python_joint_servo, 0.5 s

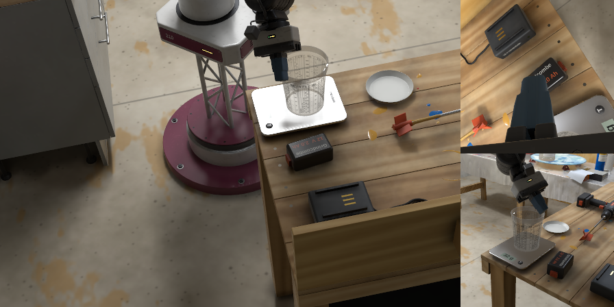R joints -54 -1 24 102 -49 13 -100, 543 665 227, 55 48 -69, 41 -87 -28, 0. Camera 1574 1421 1398, -49 -45 -74, -58 81 -11
arm.servo_j([-0.941, -0.010, 0.426, 1.781, -0.858, 0.218, -1.748])
arm.gripper.move(0.000)

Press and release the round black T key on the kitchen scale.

arm.servo_j([-0.842, -0.105, 0.575, 1.772, -1.184, 0.011, -1.841])
